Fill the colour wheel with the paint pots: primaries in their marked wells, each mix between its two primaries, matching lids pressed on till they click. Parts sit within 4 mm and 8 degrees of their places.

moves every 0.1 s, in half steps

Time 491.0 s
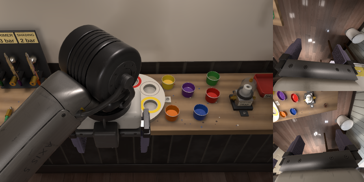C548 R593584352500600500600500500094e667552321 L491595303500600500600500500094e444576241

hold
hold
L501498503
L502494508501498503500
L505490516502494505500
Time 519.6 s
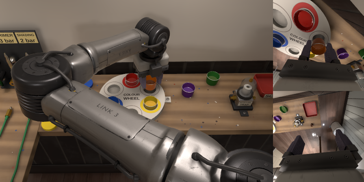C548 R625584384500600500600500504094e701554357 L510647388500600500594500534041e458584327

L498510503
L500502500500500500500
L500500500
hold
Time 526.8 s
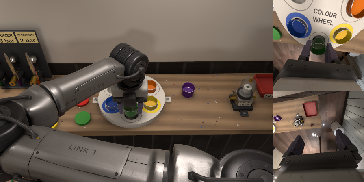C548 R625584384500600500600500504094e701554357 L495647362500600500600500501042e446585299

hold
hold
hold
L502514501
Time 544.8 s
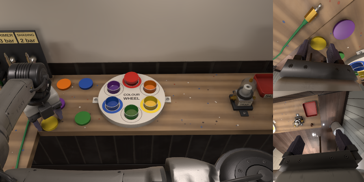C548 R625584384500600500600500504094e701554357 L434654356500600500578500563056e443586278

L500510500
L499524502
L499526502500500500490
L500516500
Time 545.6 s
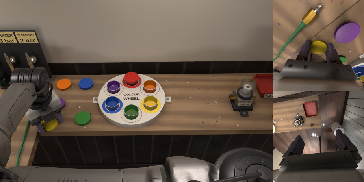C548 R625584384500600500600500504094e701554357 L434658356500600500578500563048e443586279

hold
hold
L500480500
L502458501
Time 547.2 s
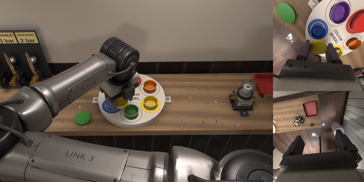C548 R625584384500600500600500504094e701554357 L490643366494600507577500563048e445584295

L613502518503500502500
L604504518503500502500
L579510514
L551516508e520502548
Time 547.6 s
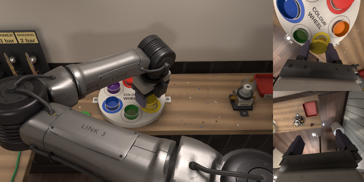C548 R626584385500600500600500504094e701554357 L508644369493599509577500563048e450585313

L523516505e512498526
L506512506
L497508505
L495506504
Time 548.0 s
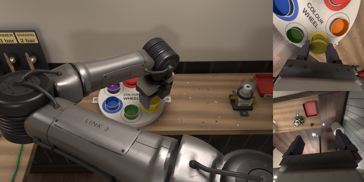C548 R625584384500600500600500504094e701555357 L511647370493599509577500563048e452585316

hold
hold
hold
L498508503
L496514507
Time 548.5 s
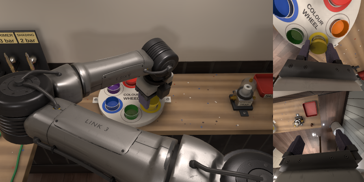C548 R625584384500600500600500504094e701555357 L511648370493599509577500563048e452586316

L497516505
L500512500500500500505
hold
L500504500
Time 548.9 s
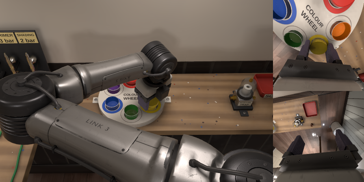C548 R625584384500600500600500504094e701555357 L510650371493599509577500563049e452586316

hold
hold
L500498500
hold
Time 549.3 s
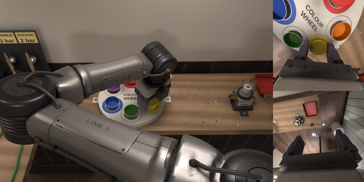C548 R625584384500600500600500504094e701555357 L510650371493599509577500563053e452587316

hold
hold
L500482500491500492500
L501466498483500485478
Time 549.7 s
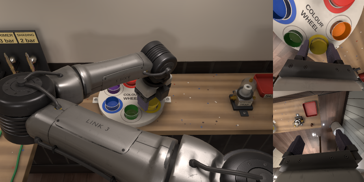C548 R626584384500600500600500504094e701555357 L510649371495600506577500563053e452586316

L500470500487500487500
L501488498
hold
hold
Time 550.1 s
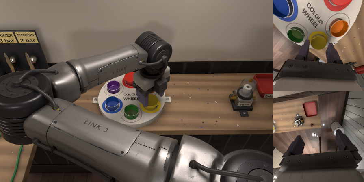C548 R625584384500600500600500504094e701555357 L510645371500600500577499563051e452585315

hold
hold
hold
hold
hold
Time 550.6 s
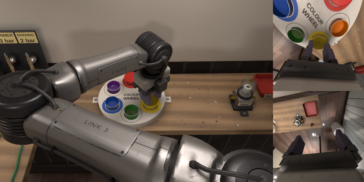C548 R625584384500600500600500504094e701555357 L510645371500600501577499563031e452585315

L500514500
L500528500
L501536498
L501534498
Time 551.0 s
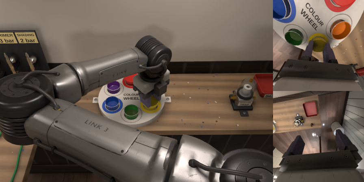C548 R625584384500600500600500504094e701554357 L510648371500600501577499563031e452586316

L502534497
hold
hold
hold
L496506500499502502500
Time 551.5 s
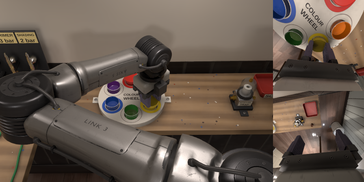C548 R625584385500600500600500504094e701555357 L510648371500600500577499563031e452586316

L488482504499504502524
L462472519
L435472533500504500500
L414488541500504500500e489488479
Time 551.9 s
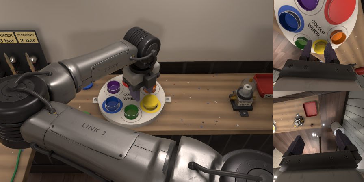C548 R625584385500600500600500504094e701555357 L503644374500600500579500561039e451585313

L406496545500504500500
L399500548500504500500
L397500549500506500500
L398500547502506501500
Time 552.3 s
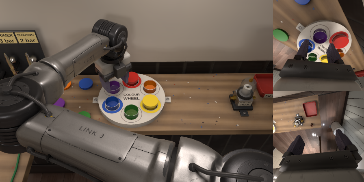C548 R625584384500600500600500504094e701554357 L480644385501600499581500558055e450584311

L399500548502504501500
L401502549502504501500
L408508546500504500500
L427520535500504500500
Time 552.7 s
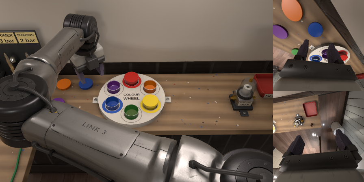C548 R625584384500600500600500504094e701554357 L460645395501600500583499556055e451585314

L452532524e511504521
L475536513501502503500
L494532506
L500526500
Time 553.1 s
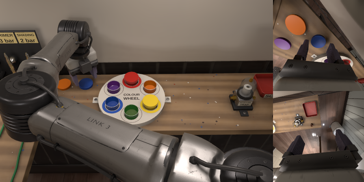C548 R625584384500600500600500504094e701554357 L456652397500600500584500555055e453587318

L501520498
L500512500
hold
hold
hold
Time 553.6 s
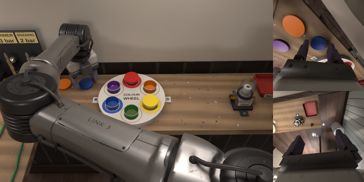C548 R625584384500600500600500504094e701554357 L455654397500600500584500555055e453588318

L500514500
L502528501501500498490
L502524501
L500510500500500500500
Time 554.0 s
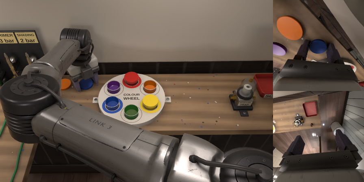C548 R626584384500600500600500504094e701554357 L456658397500600500584499555055e453589319

hold
hold
hold
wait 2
L500482500
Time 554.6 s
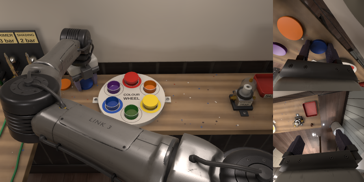C548 R625584384500600500600500504094e701554357 L456658397500600500584500555048e453589319

L501462498
L507442493502500501500
L516436482505500503500
L536448461507500504500
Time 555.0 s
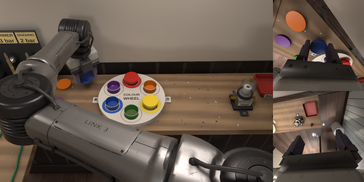C548 R625584385500600500600500504094e701554357 L457647396499600502584500555048e451586315

L556468440507500504500
L567486426505500503500
L572496422505500503500
L572502422507500504500
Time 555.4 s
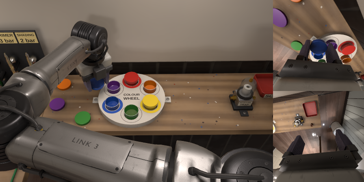C548 R625584384500600500600500504094e701554357 L468643384496600506584500555048e447585302

L569506427505500503500
L552510443503500502500
L534514464
L514516485
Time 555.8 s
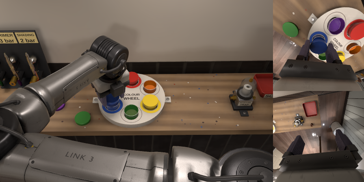C548 R625584384500600500600500504094e701554357 L481644370493599510584500555048e445585295

L503514499
L498510503
L498506503
L499504502
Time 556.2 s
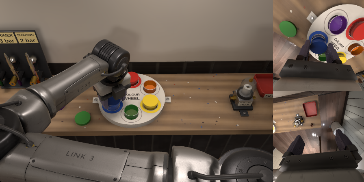C548 R625584384500600500600500504094e701554357 L481647370494599510584500555048e445586295

hold
hold
hold
L498508503
L494516506
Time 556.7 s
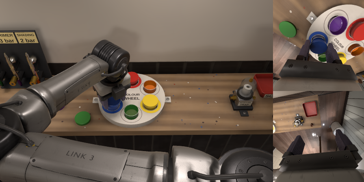C548 R625584384500600500600500504094e701554357 L481647370494599510584500555048e445586296

L497516505
L499512502500500500506
hold
L500504500
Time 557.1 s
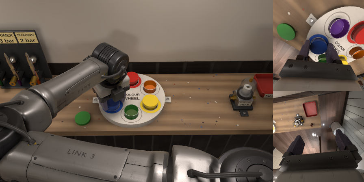C548 R625584384500600500600500504094e701554357 L481650371494599509584500555048e445586296

hold
hold
hold
hold
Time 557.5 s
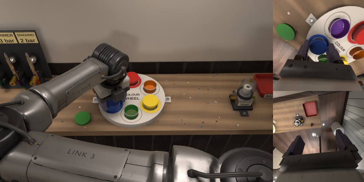C548 R625584384500600500600500504094e701554357 L481650371494599509584500555054e445586296

hold
hold
L500482500490500494500
L501466498480500487478
L500470500484500488500
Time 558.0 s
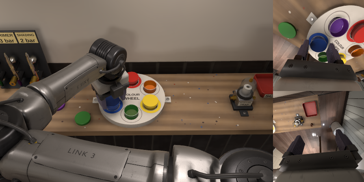C548 R625584384500600500600500504094e701554357 L481647371498600503584500555054e446586298

hold
hold
hold
hold
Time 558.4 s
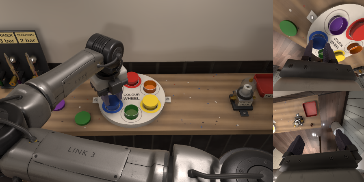C548 R625584384500600500600500504094e701554357 L481645370501600500584499555032e446585298

L500500500
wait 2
L500512500
L500526500
L501536498e500502507
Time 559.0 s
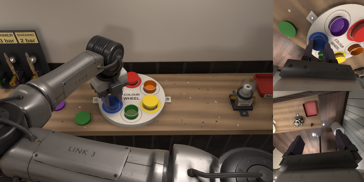C548 R625584384500600500600500504094e701554357 L481648370501600500584500555032e446586298

L504534498e502500508
L502534497499500502500
hold
hold
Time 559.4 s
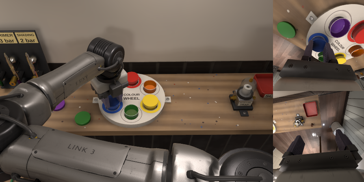C548 R625584385500600500600500504094e701554357 L481648371500600500584500555032e446585299

hold
L497506501
L487480506500500500524
L462470523
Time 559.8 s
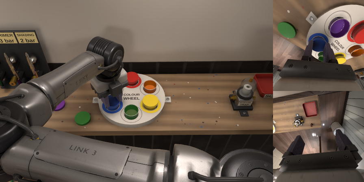C548 R626584384500600500600500504094e701555357 L480647371500600500584500555032e446585299

L434474539
L416488552
L407496555
L402500559
